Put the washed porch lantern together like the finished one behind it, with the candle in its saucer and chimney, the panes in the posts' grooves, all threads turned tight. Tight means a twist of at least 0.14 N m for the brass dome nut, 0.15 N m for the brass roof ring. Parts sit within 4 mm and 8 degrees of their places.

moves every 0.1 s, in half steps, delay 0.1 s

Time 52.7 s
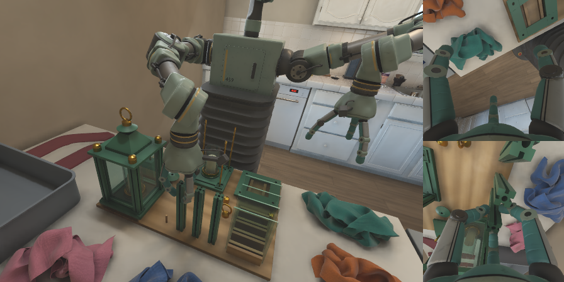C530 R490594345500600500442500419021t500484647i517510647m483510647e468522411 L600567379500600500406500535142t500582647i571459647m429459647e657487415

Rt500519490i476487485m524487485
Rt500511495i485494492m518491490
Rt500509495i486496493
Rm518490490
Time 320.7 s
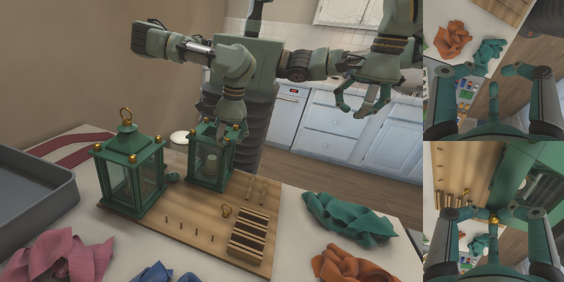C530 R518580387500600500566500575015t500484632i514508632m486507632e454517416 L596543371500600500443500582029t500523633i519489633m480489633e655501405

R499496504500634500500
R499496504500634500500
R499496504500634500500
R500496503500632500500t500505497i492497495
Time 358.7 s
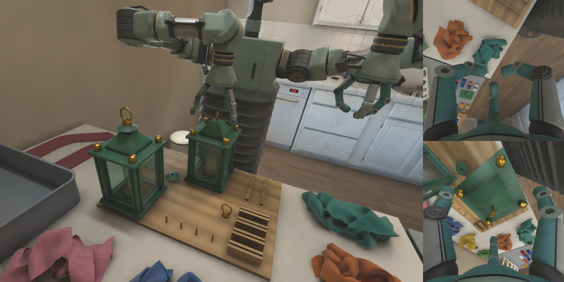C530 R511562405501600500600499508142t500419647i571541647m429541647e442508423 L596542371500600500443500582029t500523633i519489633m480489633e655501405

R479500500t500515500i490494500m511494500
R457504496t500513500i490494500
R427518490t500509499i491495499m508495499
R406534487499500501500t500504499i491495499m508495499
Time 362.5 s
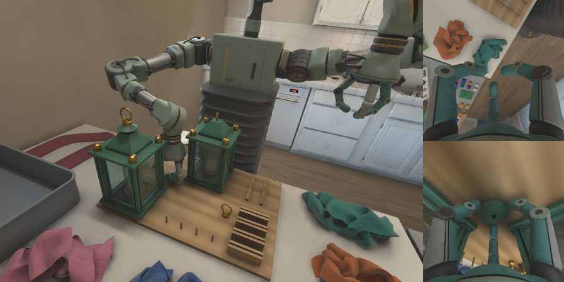C530 R475626397500600500600500509054t500466647i530517647m469518646e422549440 L596542371500600500443500582029t500523633i519489633m480489633e656501405

Rt500506500i495497500m504498500
Rt500502499i497498499m502499500
Rt500505498i492496497m506496498
Rt500508496i488493495m510493496
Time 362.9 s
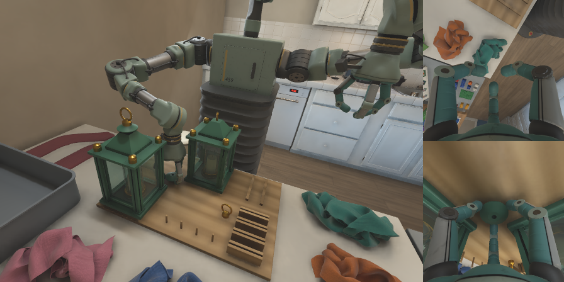C530 R475626397500600500600500509050t500468647i529517647m471518647e422549440 L596542371500600500443500582029t500523633i519489633m480489633e656501405

Rt500510497i488493496m512493496
Ri489493496
R499496504
hold
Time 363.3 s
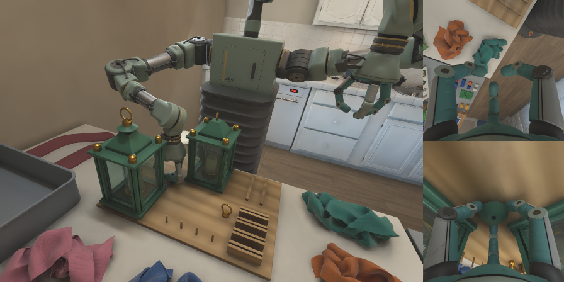C530 R475626397500600500600500509048t500469646i528516646m472517646e422549440 L596542371500600500443500582029t500523633i519489633m480489633e656501405

hold
hold
R499474501
R499446501
R496418502
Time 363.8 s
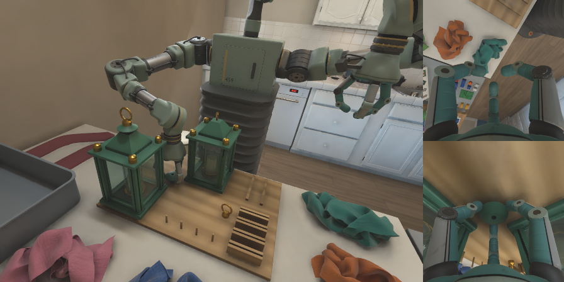C530 R475623397500600499600500509048t500469646i528516646m472517646e421546440 L596542371500600500443500582029t500523633i519489633m480489633e656501405

R493404505
R487398505e487430502
R487394505
R487394505
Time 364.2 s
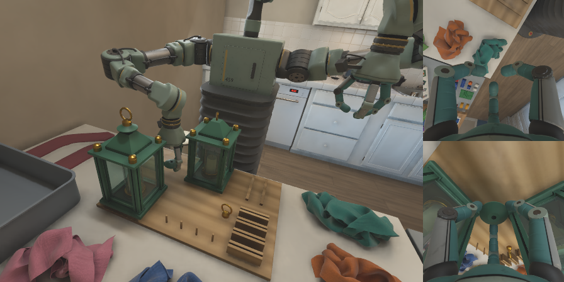C530 R474609397500600499600500509048t500469646i528516646m472517646e419538441 L596542371500600500443500582029t500523633i519489633m480489633e656501405

R487394505
R487396505
R487396505
R495396506
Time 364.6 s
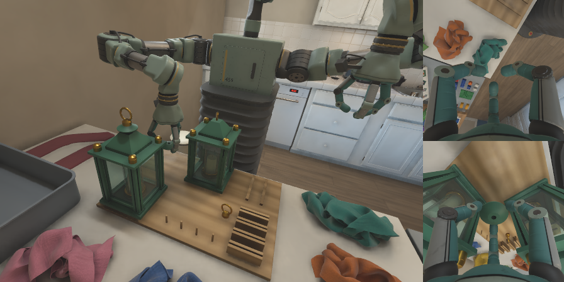C530 R471590398500600499600500509048t500469646i528516646m472517646e417525443 L596542371500600500443500582029t500523633i519489633m480489633e656501405

R509398508
R542404511
R573414515
R596422517
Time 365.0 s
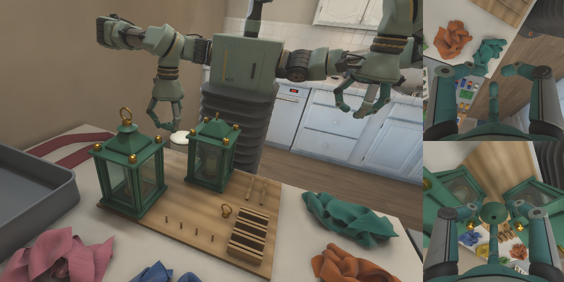C530 R475570399500600499600500509048t500469646i528516646m472517646e420511441 L596542371500600500443500582029t500523633i519489633m480489633e656501405

R604428519
R608430521
R608432521
R606446521
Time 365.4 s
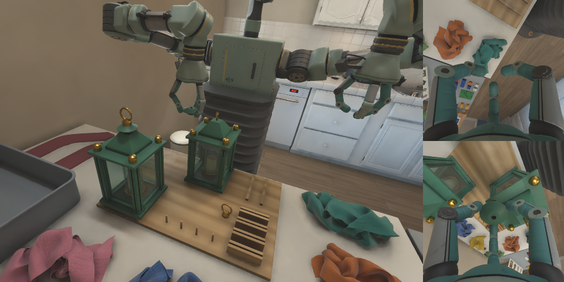C530 R494557402500600499600500509048t500469646i528516646m472517646e433503432 L596543371500600500443500582029t500523633i519489633m480489633e655501405

R596466520
R566500514
R534528507
R510532504
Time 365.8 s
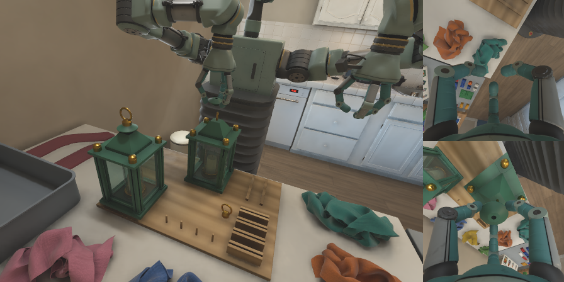C530 R510553404500600500600500509048t500469646i528516646m472517646e443502425 L597543371500600500443500582029t500523633i519489633m480489633e655501405

hold
hold
hold
hold
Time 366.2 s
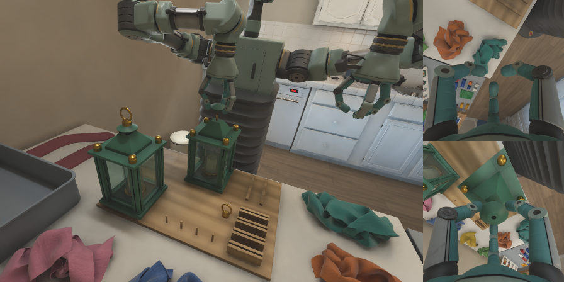C530 R510556404500600500600500509048t500469646i528516646m472517646e444504424 L596542371500600500443500582029t500523633i519489633m480489633e655501405

R499500507497500500500
R498506509496500499500
R495512509
R496518504
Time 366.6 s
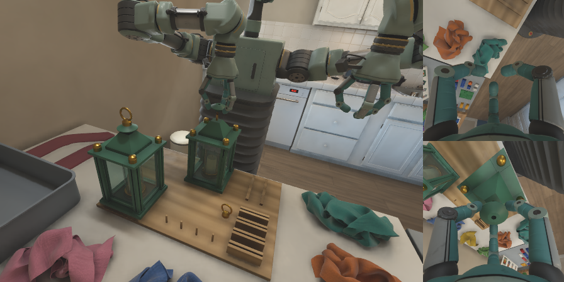C530 R511557405500600498600500509048t500469646i528516646m472517646e443505424 L596543371500600500443500582029t500523633i519489633m480489633e655501405

R499522504
R500522503
R500522503
R500520503
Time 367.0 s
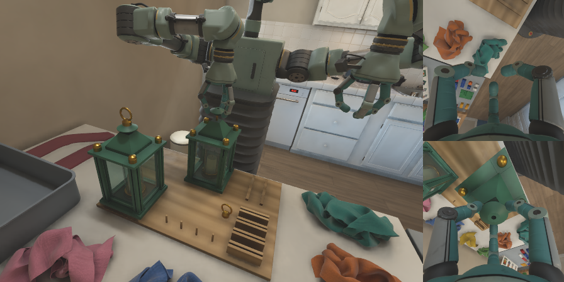C530 R510561405501600498600499509048t500469646i528516646m472517646e442507424 L596542371500600500443500582029t500523633i519489633m480489633e655501405

R499520504i489494496m511492496
R499518504
R499512504
hold
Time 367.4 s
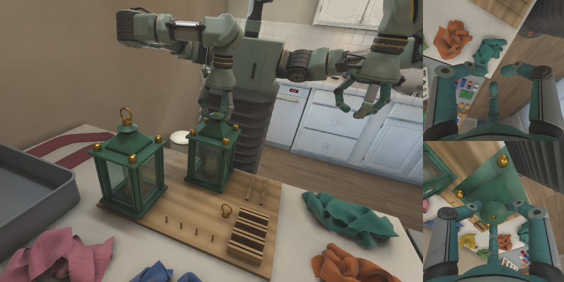C530 R510565405501600498600499509048t500469647i527516646m471516646e442510423 L596542371500600500443500582029t500523633i519489633m480489633e655501405

hold
hold
Rt500505499i495497499m506497499
Rt500501500i500500501m501500500
Rt500499500i501501500m499501500
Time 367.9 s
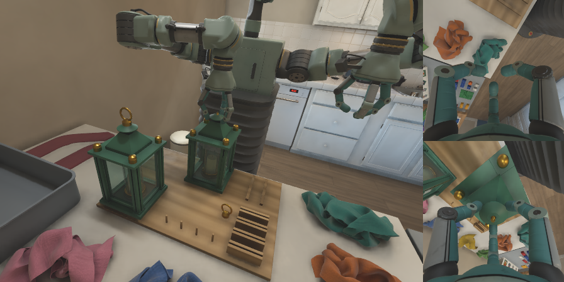C530 R510566405501600498600499509048t500469647i528516647m471516647e442510423 L596542371500600500443500582029t500523633i519489633m480489633e655501405

Rt500497500i502501500m498501500
Rt500496500i503502500m497502500
Rt500493500i505503500m495503500
Rm497502500
hold
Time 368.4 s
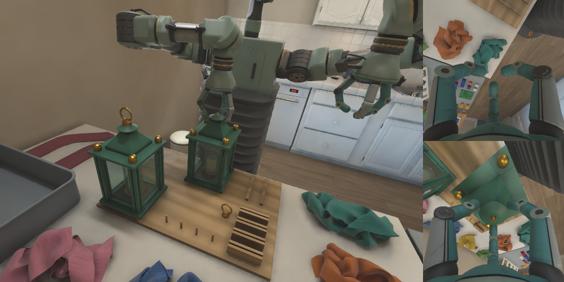C530 R510566405501600498600499509060t500462647i532519647m467519647e442510423 L596542371500600500443500582029t500523633i519489633m480489633e655501405

hold
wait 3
R497476503 L479500500t500499500m501500500
R497452503 L457506496500504500500
R487420505 L430524490500522500500
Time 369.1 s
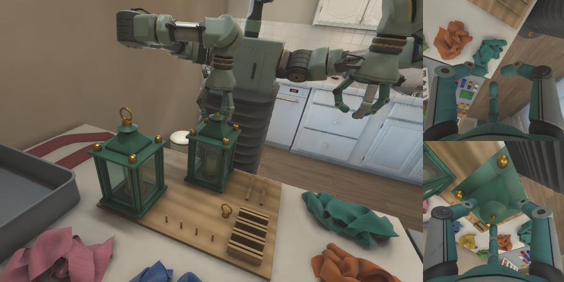C530 R510562405501600498600500509063t500460647i534520647m466519647e442508424 L593543371500600500443500582028t500522633i519489633m481489633e653500403

R475404510 L412542487499544501500e438488446
R447408522 L400556485499556501500
R422428532 L397560485499556501500
R400456541 L397562485500552500500
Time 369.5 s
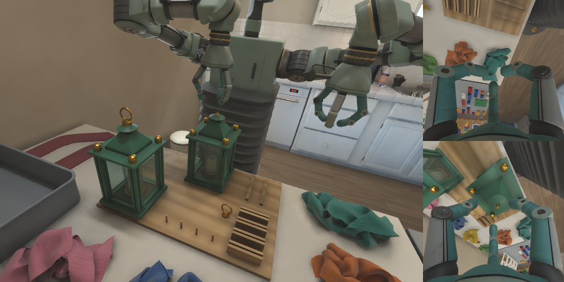C530 R503547408501600498600499509063t500460647i534520647m466519647e436498431 L577552368500600500470500595028t500522633i519489633m481489633e642499393

R390474543 L396562483500550500500
R386486545 L396564483499548501500
R386490545501500501500 L397564485499546501500
R387490543 L400564485499546501500
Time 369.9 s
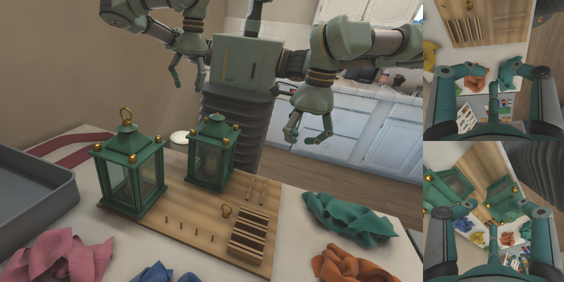C530 R482544415501600498600499509063t500460647i534520647m466519647e420497447 L558564364501600500500500600028t500522633i519489633m481489633e626501382

R387490543 L400564485499548501500
R386490545501502501500 L399564483499550501500
R386490545 L402566483499552501500
R387490543501500501500 L409574484499554501500
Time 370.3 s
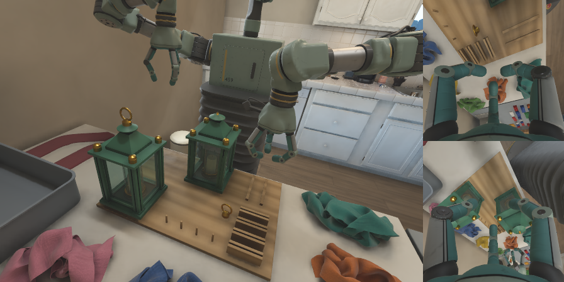C530 R461542423501600498600499508063t500460647i534520647m466519647e408499467 L539577361500600500531500595028t500522633i519489633m481489633e607506375

R387490543501500501500 L417584487499554501500
R390490543 L430594487499540501500
R390490543501500501500 L443602491
R393492543 L460608493
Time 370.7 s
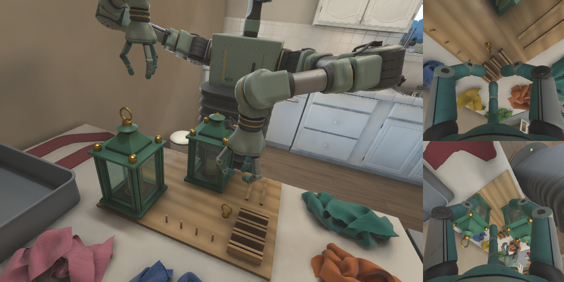C530 R440541431501600499600499509063t500460647i534520647m466519647e402502487 L525594359500600500554500584028t500522633i519489633m481489633e592516371

R397496541 L476608497
R418504533 L490592499
R444510522 L497570500
R472510513 L501538501
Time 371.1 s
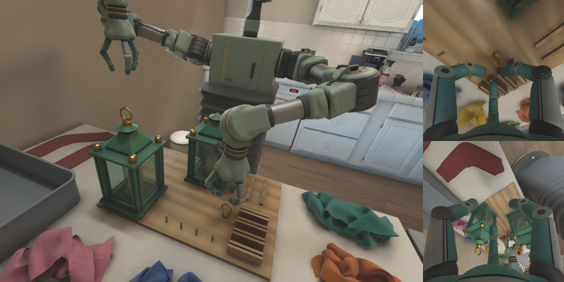C530 R424542437501600499600499509063t500460647i534520647m466519647e399505499 L522611358500600500554500584028t500522633i519489633m481489633e587528370

hold
R501498501501500501500 L503500500
R504496501
hold
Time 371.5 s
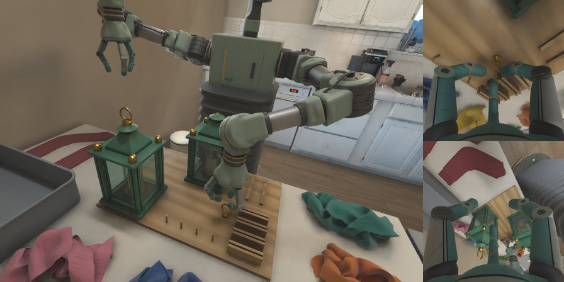C530 R423543437501600500600499509063t500460647i534520647m466519647e399506500 L522613358500600500554500584028t500522633i519489633m481489633e587529370

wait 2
R504496501 L504496501
R507496501 L506498500
hold
R506498500 L504498501
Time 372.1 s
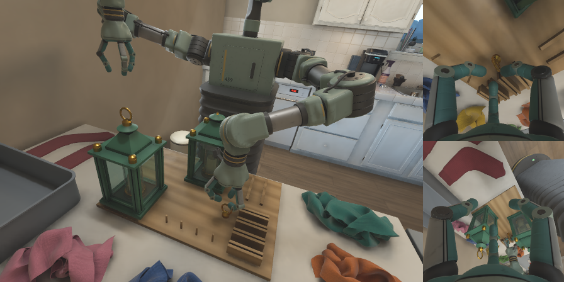C530 R423543437501600500600499509063t500460647i534520647m466519647e399506500 L522613358500600500554500584028t500522633i519489633m481489633e587529370

hold
hold
hold
L504508501
L506520500
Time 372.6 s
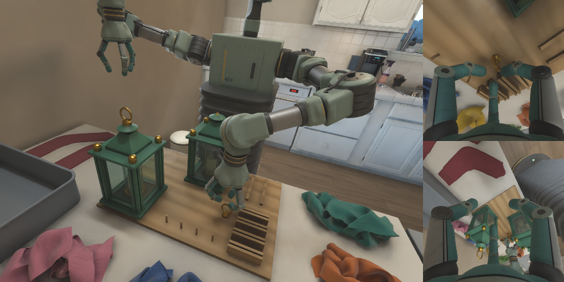C530 R423543437501600500600499509063t500460647i534520647m466519647e399506500 L522613358500600500554500584028t500522633i519489633m481489633e587529370

L507534501
L504540501
L503538503
L501528501500500500500
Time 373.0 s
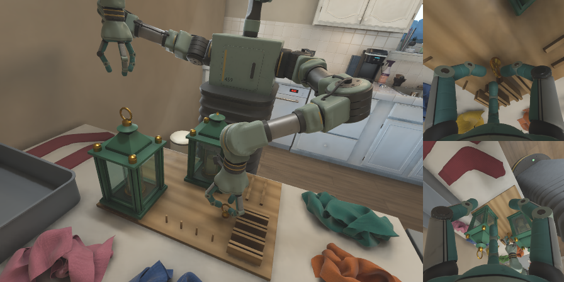C530 R423543437501600500600499509063t500460647i534520647m466519647e399506500 L522621357500600500554500584028t500522633i519489633m481489633e586534371

L503516503
hold
hold
Lt500496500i496502500m504502500
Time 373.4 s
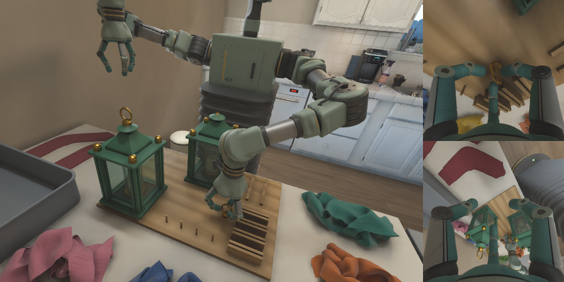C530 R423543437501600500600499509063t500460647i534520647m466519647e399506500 L522623358500600500554500584028t500522633i519489633m481489633e586535371

Lt500495500m504503500
Lt500495500i496502500m505503500
Lt500496500i496503500m505503500
Lt500496500i496503500m505503500
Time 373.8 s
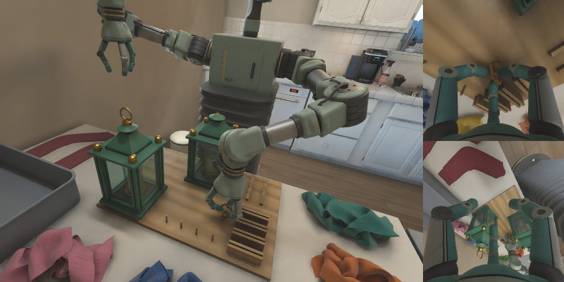C530 R423543437501600500600499509063t500460647i534520647m466519647e399506500 L522623358500600500554500584017t500516633i515491633m486492633e586535371

Lt500496500i496503500m505503500
Lt500496500i495502500m505503500
Lt500495500i495502500m505503500
Lt500495500i495502500m505503500
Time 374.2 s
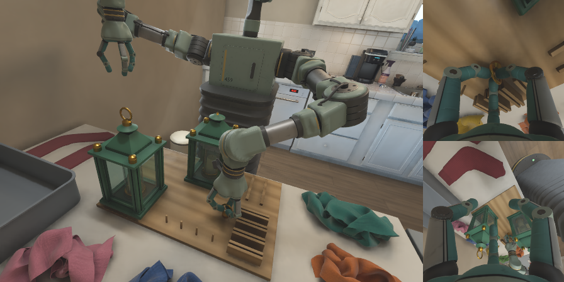C530 R423543437501600500600499509063t500460647i534520647m466519647e399506500 L522623358500600500554500584005t500511633i510494633m492495633e586535371

Lt500495500i495503500m504503500
Lt500495499i495503499m503502499
Lt500498498i497502498m504502497
Lt500496497i496502497m506503496
hold
Li496502497
hold
L501494501
L501472501
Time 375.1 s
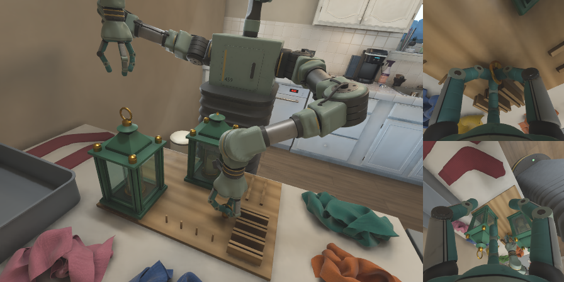C530 R423543437501600500600499509063t500460647i534520647m466519647e399506500 L522623358500600500554500584000t500508633i507496633m494497634e586535371

L501444501
L503410500t500497498i497502497
L503386503
L502370504m505502496
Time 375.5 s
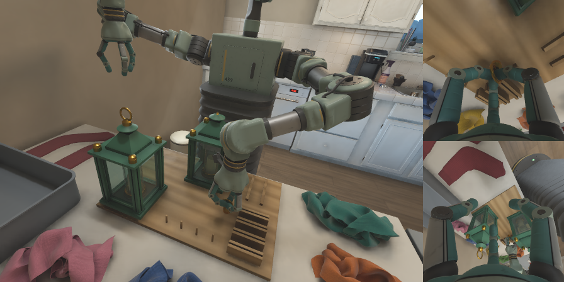C530 R423543437501600500600499509063t500460647i534520647m466519647e399506500 L522615357500600500554500584000t500508633i507496633m494497634e587530370

L502368510503496500500
L499376518503486500500m504502497
L497392527500470500500t500498498
L494416533500438500500
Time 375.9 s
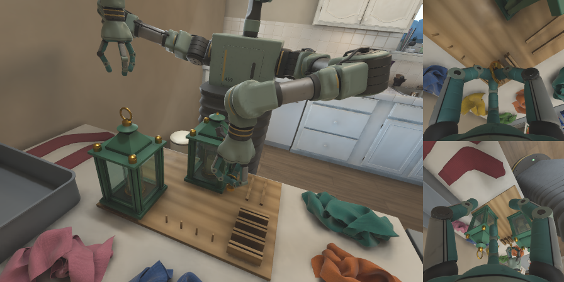C530 R423543437501600500600499509063t500460647i534520647m466519647e399506500 L522590359500600500550500587000t500507633i507496633m494496634e590512372

L494436533500406500500
L494448536501386501500
L492450539500380500500i497502498e496494502
L492450544500380500500
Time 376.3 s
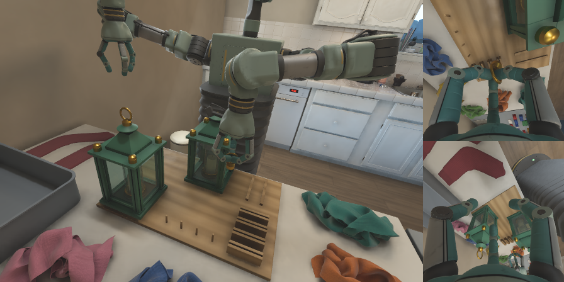C530 R423543437501600500600499509063t500460647i534520647m466519647e399506500 L521579364500600500504500600000t500508633i507496633m494496634e590508373

L489450547500378500500
L489448550501378501500
L489448550501378501500
L489448550501378501500
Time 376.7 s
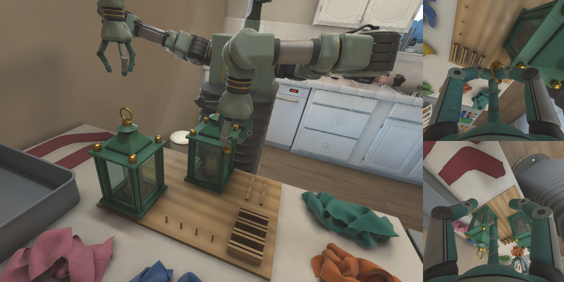C530 R423543437501600500600499509063t500460647i534520647m466519647e399506500 L518570373499600500434500575000t500508633i507496633m494496634e589507373

L489448550500378500500t500498498
L489448550500378500500m504501497
L489448550500378500500
L489448550501378501500
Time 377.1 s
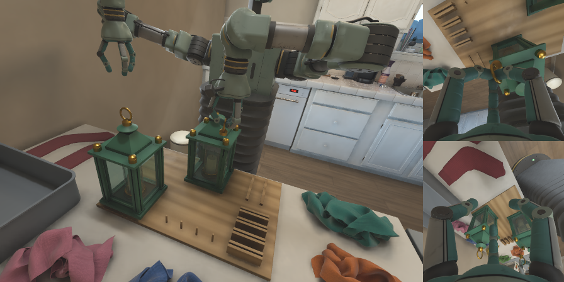C530 R423543437501600500600499509063t500460647i534520647m466519647e399506500 L516561381499600499400499509000t500508633i507496633m495497633e587504374

L489448550501378501500
L491448551501378501500e470496503
L491448549501378501500
L492452547501378501500
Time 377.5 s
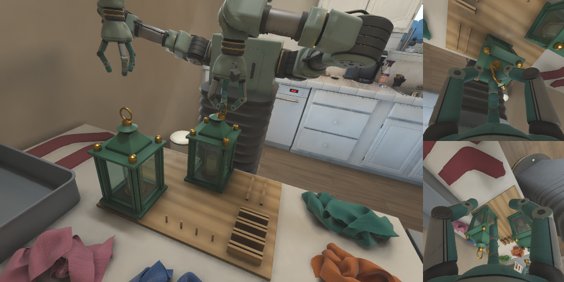C530 R423543437501600500600499509063t500460647i534520647m466519647e399506499 L514551391499600499428499431000t500508633i507496633m494496633e581501375

L492456544501378499500
L493466537501378499500
L494476533500382500500
L493492537501398501500
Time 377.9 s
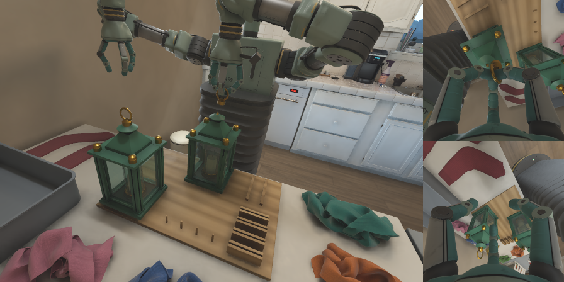C530 R423543437501600500600499509063t500460647i534520647m466519647e399506499 L512544398500600499486499401000t500508633i507496633m494496633e577500376

L492506541501420501500i498502497
L494528536501450501500e470542494
L498542523i498502498e480546492
L502534510t500497498i496503497m505503496e490536493
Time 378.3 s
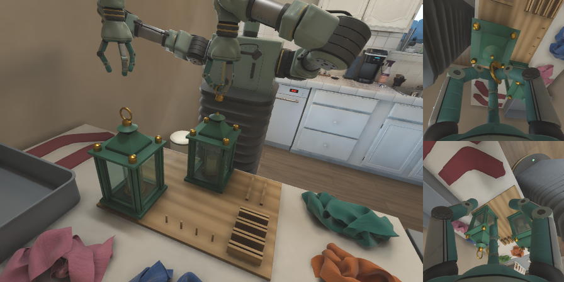C530 R423543437501600500600499509063t500460647i534520647m466519647e399506499 L510545405499600500539500408000t500508633i508496632m495496633e572504375

L503516503500500500500t500494496i493504495m508505494
Lt500493496i491505494m509506493
hold
R503496503
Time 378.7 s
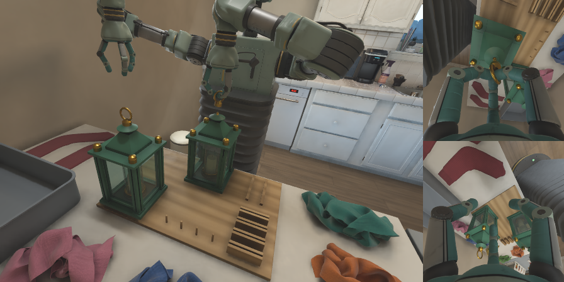C530 R423543437501600500600499509063t500460647i534520647m466519647e399506499 L510550406499600500541500409000t500507632i507497632m495497633e570509374

L503500503
L502508504t500493496i491504494m510506493
L502518504
L502524504
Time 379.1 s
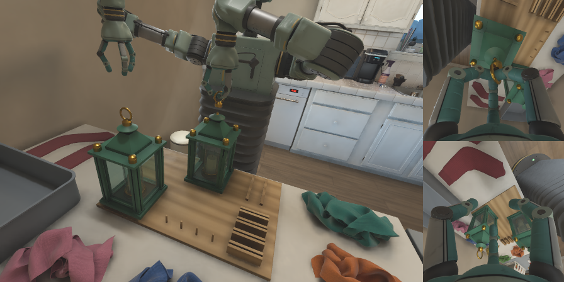C530 R423543437501600500600499509063t500460647i534520647m466519647e399506499 L510551406499600500541500409000t500507633i507497632m495497633e570510374

L502524504501500499500i491505494
L502518504
L502514504
L503512503
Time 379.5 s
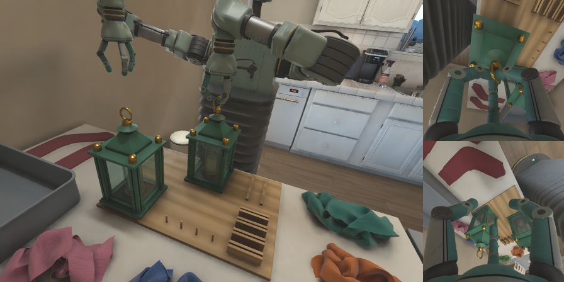C530 R423543437501600500600499509063t500460647i534520647m466519647e399506499 L510555406500600500541500409000t500507633i507497633m495497633e570513374

L503512503
hold
hold
hold
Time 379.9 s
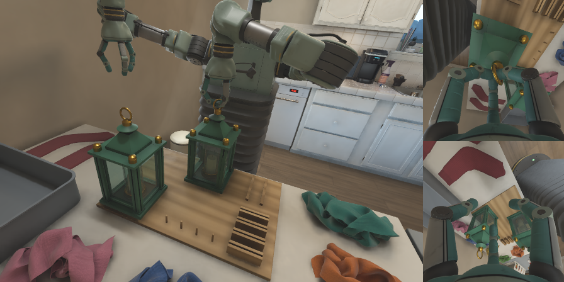C530 R423542437501600500600499509063t500460647i534520647m466519647e399506499 L510557407500600500541500409000t500507633i507497633m495497633e569514374

hold
Lt500499497i497501496m503502495
Lt500511499i508495499m492496498
Lt500519501i515491500m483490499
Lt500517501i515491501
hold
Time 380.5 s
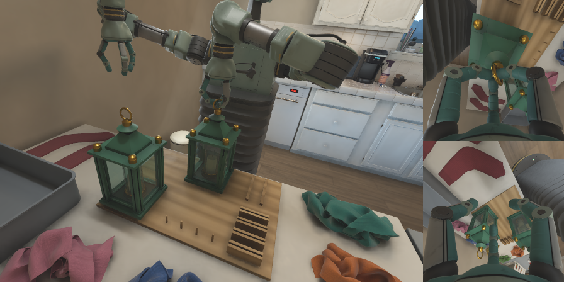C530 R423543437501600500600499509063t500460647i534520647m466519647e399506499 L510557407500600500541500409021t500520633i516491632m485491632e569515374

hold
hold
Lm499500500
hold
L503498500
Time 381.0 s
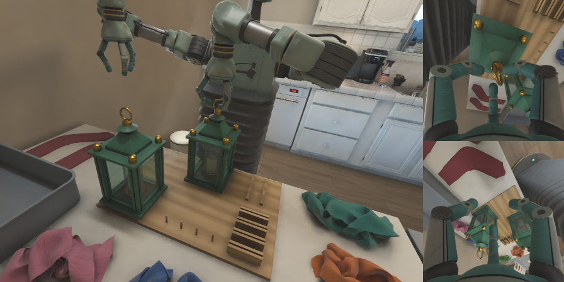C530 R423543437501600500600499509063t500460647i534520647m466519647e399506499 L510557407500600500541500409036t500526633i523487632m478487632e569515374

L505500494
L508504491
L507512493
L506520497
L503524500
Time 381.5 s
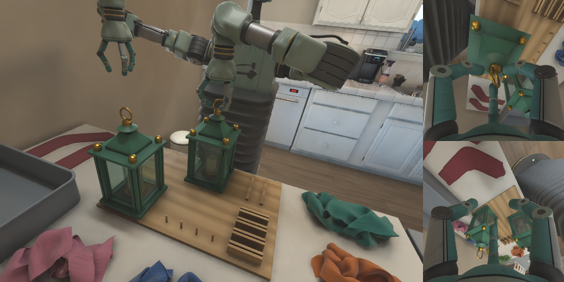C530 R423542437501600500600499509063t500460647i534520647m466519647e399506499 L510559405500600500541500409036t500526633i523487632m478487632e571516373

L504522501
L503514503
hold
hold
